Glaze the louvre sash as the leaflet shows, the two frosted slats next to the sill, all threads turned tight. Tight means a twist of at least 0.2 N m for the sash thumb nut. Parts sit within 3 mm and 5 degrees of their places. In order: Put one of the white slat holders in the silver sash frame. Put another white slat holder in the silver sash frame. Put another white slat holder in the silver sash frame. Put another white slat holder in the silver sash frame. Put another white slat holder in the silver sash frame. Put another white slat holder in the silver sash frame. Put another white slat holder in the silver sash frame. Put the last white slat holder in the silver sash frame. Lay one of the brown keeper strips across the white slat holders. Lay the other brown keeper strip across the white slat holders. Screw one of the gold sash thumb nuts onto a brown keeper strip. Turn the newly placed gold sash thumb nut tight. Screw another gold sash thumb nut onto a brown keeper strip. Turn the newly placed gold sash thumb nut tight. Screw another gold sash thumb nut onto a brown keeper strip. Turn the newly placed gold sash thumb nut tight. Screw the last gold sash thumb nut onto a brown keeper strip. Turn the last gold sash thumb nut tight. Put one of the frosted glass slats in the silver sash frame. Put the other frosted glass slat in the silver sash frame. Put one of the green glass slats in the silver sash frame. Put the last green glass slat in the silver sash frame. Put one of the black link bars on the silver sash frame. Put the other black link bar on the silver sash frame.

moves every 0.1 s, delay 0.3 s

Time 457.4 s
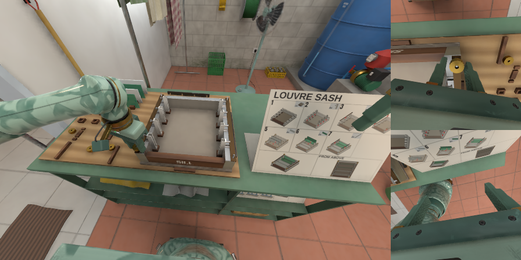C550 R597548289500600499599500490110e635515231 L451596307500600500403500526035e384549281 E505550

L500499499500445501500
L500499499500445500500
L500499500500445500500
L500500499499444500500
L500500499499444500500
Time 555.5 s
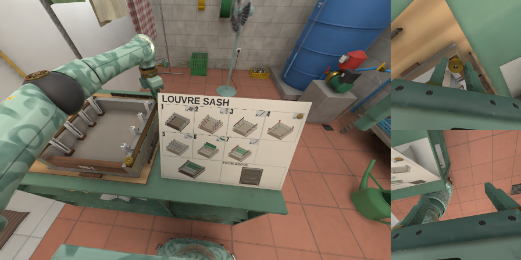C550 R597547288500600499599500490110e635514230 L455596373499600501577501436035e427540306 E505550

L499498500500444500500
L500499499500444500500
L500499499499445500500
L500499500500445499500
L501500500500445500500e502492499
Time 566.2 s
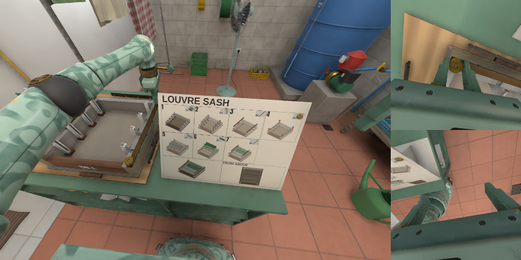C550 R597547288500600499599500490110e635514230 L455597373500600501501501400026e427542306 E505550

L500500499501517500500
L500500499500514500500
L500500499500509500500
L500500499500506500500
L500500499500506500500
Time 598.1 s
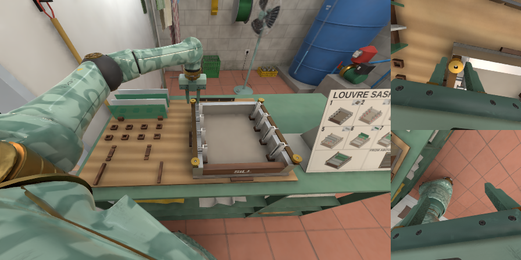C549 R614548239500600500585500447110e623514171 L497596375499600500598501521035e439539333 E532549

L499499500500464500500
L500499500500486500500
L500499499
hold
L499500500500500500465
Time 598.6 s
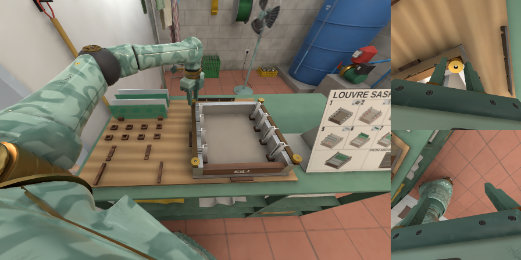C549 R614548239500600500585500447110e623514171 L497596375499600500557501582035e439536333 E532549

hold
hold
hold
L500500499500502500500
L500500499500519500500
L500500499500541500500
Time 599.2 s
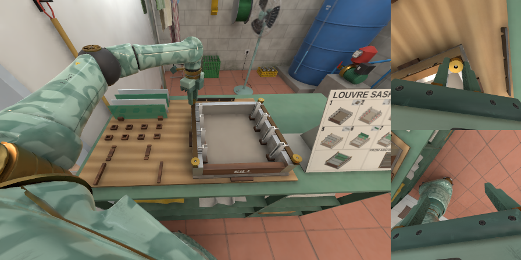C549 R614548239500600500585500447110e623514171 L497596375499600500556501583026e439535333 E532549

L500500499500553500500
L500500499500556499500
L500500499500556499500
L500500499501556500500
L500500499501556500500
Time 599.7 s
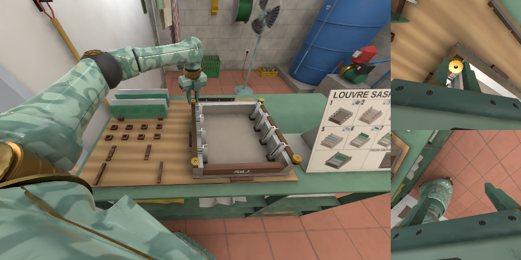C549 R614548239500600500585500447110e623514171 L497596375499600500594501534026e439538333 E532549

L500500499500556500500
L500500499500556500500
L500500499500556499500
L500501499500555500500
L500501499501555500500
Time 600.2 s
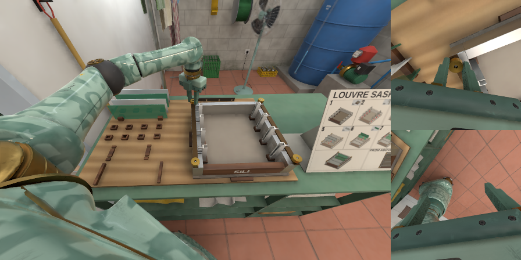C549 R614548239500600500585500447110e622514171 L497596375500600501575501434026e439543333 E532549

L500501499501556499500
L500501499500556500500
L500501499500556500500
L500501499501556500500
L500501499501556500500
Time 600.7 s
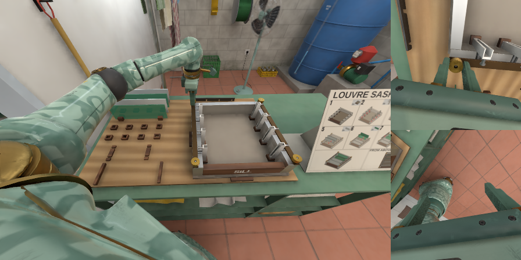C549 R614548239500600500585500447110e623514171 L497596375501600500480501402026e439548332 E532549

L500501499500555499500
L500501499500556499500
L500501499501556499500
L500501499501555499500
L500501499500555500500
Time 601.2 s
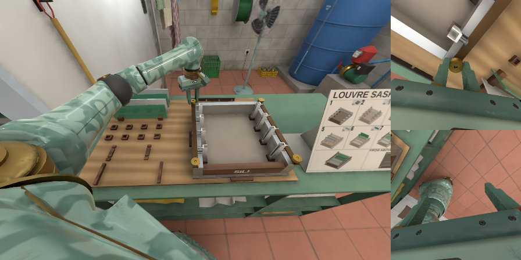C549 R614548239500600500585500447110e622514171 L497596375500600499402500480026e442553331 E532549

L500501499500556500500
L500501499500556499500
L500501499500556499500
L500501499500554499500
L500501499500537499500
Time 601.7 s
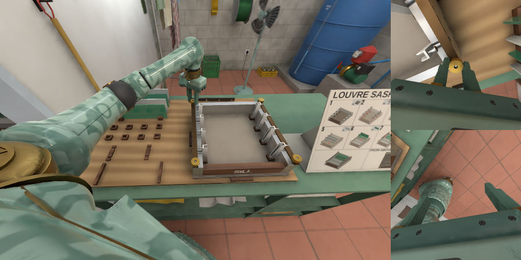C549 R614548239500600500585500447110e622514171 L497596375499600499427500568026e443557331 E532549

L500501499500515500500
hold
hold
L500499500500500500500
hold
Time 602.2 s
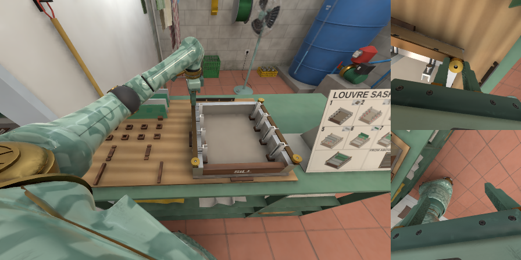C549 R614548239500600500585500447110e623514171 L497596375499600500484500599026e445560330 E532549

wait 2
L500499500500499500510
L500499500500500500509
L500500499500500500500
hold
L499500499500494500500
L499500499500473500500
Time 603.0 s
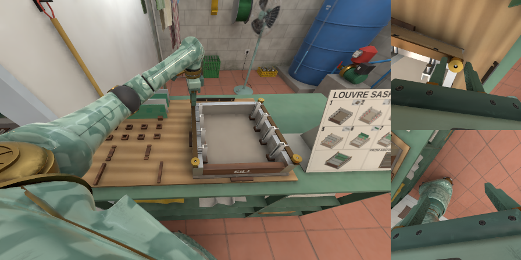C549 R614548239500600500585500447110e622514171 L497596375499600499484500599035e446560330 E532549

L500500499500454500500
L500500499500446500500
L500500500500444500500
L499500500499444500500
L500499500499445500500
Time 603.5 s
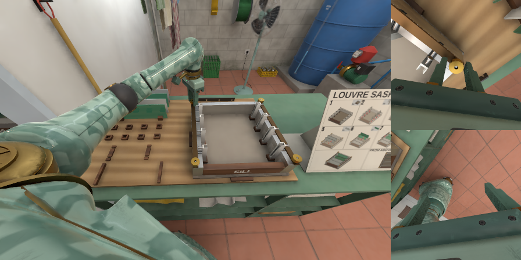C549 R614548239500600500585500447110e623514171 L497596375500600500440500580035e444559330 E532549

L500499500500445500500
L500499499500444500500
L500499499500444500500
L499499500499445500500
L499499500499445500500
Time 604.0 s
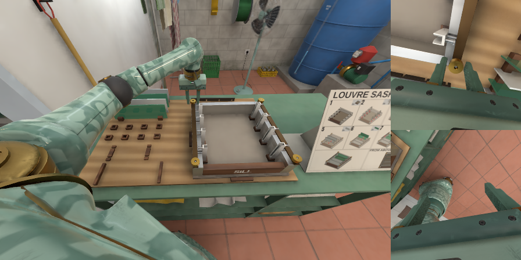C549 R614548239500600500585500447110e622514171 L497596375500600500401500487035e441554331 E532549

L500499500499444500500
L500499500500445500500
L500499499500445500500
L500499499499445500500
L499499500499444500500
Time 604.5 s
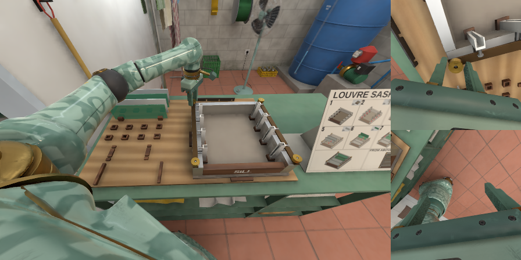C549 R614548239500600500585500447110e623514171 L497596375501600500463500407035e440549332 E532549

L499499500499444500500
L500499499499445500500
L500499500499445500500
L500499500500444500500
L500500499500445500500
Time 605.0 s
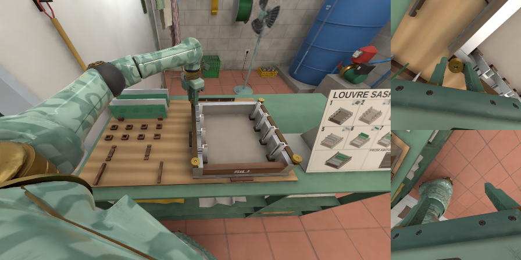C549 R614548239500600500585500447110e623514171 L497596375500600501570500429035e439543333 E532549

L499499499499445500500
L499499500499445500500
L500499500500445500500
L500499499500445500500
L500499499499450500500
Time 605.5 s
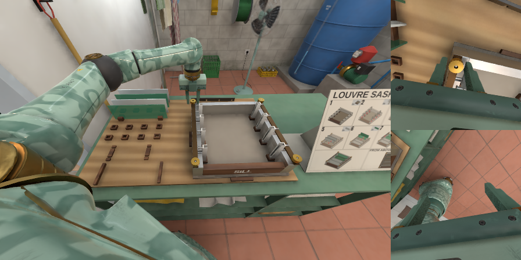C549 R614548239500600500585500447110e623514171 L497596375500600500599500516035e439540333 E532549

L500499500500470500500
L500500500500490500500
hold
hold
L499499500500500500465
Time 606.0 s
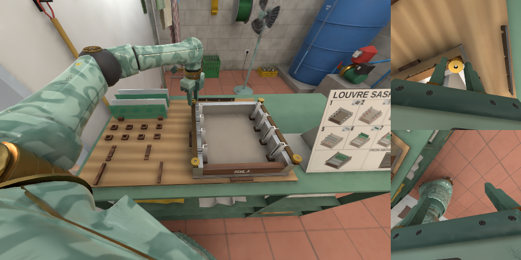C549 R614548239500600500585500447110e622514171 L497596375499600500558501582035e439536333 E532549

hold
hold
hold
L500499499501506500500
L500499499501526500500
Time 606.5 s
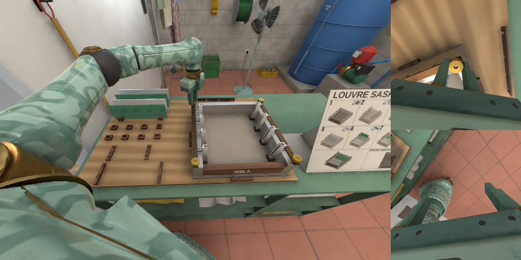C549 R614548239500600500585500447110e623514171 L497596375499600500557501582026e439536333 E532549

L500499499500546500500
L500500499500554500500
L500500499500556500500
L500500499500556500500
L500500499500555499500
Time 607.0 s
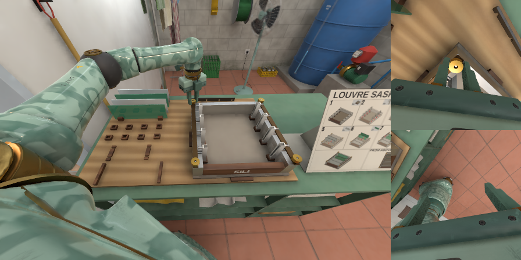C549 R614548239500600500585500447110e622514171 L497596375499600500589501546026e439538333 E532549

L500500499500555499500
L500500499501556500500
L500500499501556500500
L500500499500555500500
L500500499500556500500
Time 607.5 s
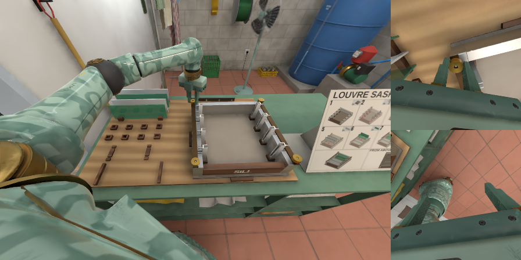C549 R614548239500600500585500447110e623514171 L497596375500600501584500445026e439543333 E532549

L500500499500556500500
L500500499500555500500
L500500499500555499500
L500500499501556499500
L500500499501556500500
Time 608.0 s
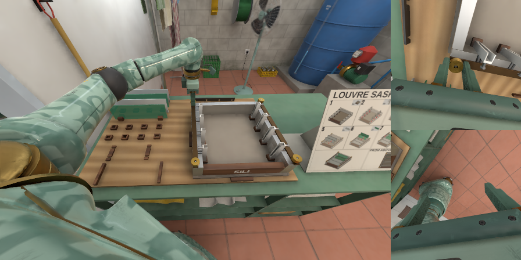C549 R614548239500600500585500447110e623514171 L497596375500600500494500400026e439548332 E532549

L500500499501556500500
L500501499500555499500
L500501499500555499500
L500501499501555499500
L500501499501556499500
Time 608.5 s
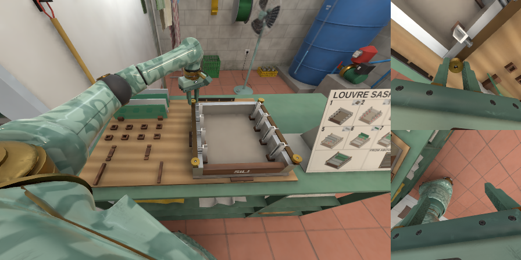C549 R614548239500600500585500447110e622514171 L497596375500600500410500457026e441552332 E532549

L500501498500556499500
L500501498500556500500
L500501499500556500500
L500501499500555499500
L500501499500550499500
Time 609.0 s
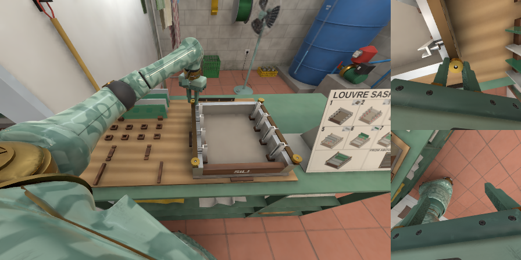C549 R614548239500600500585500447110e623514171 L497596375499600499425500566026e444558331 E532549

L500501499500530499500
hold
L500501499500501500500
hold
L500499500
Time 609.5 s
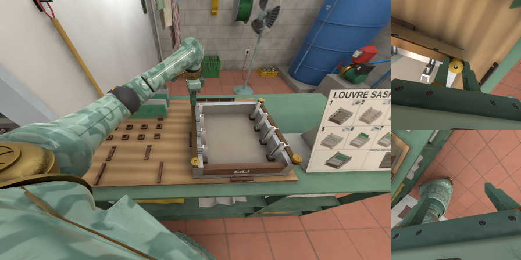C549 R614548239500600500585500447110e623514171 L497596375500600500483500599026e445561330 E532549

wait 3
L500499500500500500510
L500499500500500500509
hold
hold
L499500499500497500500
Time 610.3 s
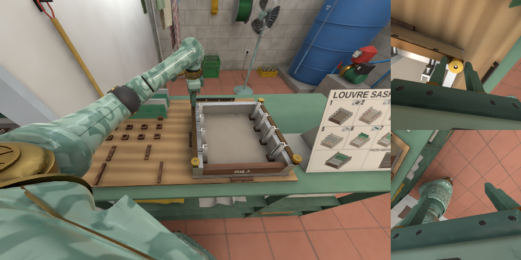C549 R614548239500600500585500447110e623514171 L497596375499600500484500599036e445561330 E532549

L499501499499479500500
L500501499499457500500
L500500499500446500500
L500499499500445500500
L499499499499445500500
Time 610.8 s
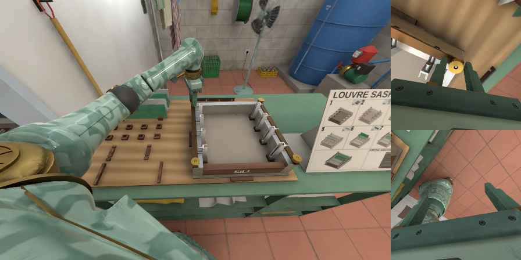C549 R614548239500600500585500447110e622514171 L497597375499600499462501593035e445560330 E532549

L500499499499444500500
L500499500500444500500
L500499500500445500500
L500499500499445500500
L500499500499444500500
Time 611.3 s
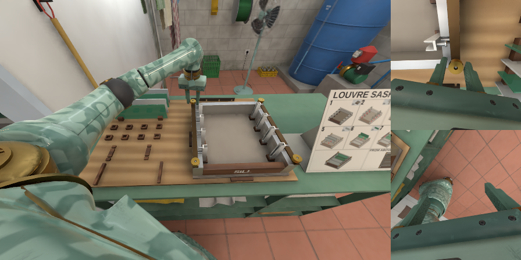C549 R614548239500600500585500447110e623514171 L497597375501600499401501512035e442555331 E532549

L499499499499444501500
L499499499500445501500
L500499500500445500500
L500499500499445500500
L500499500499445500500
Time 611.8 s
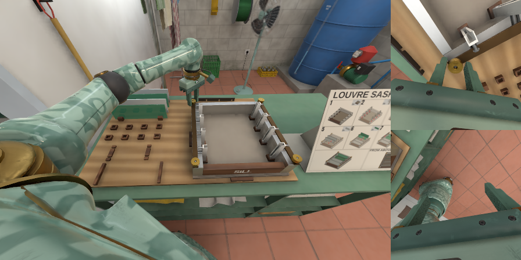C549 R614548239500600500585500447110e623514171 L497597375500600500449500414035e440549332 E532549

L500499500500445500500
L499499500500444500500
L499500499499444500500
L500499499499445500500
L500499500500445500500
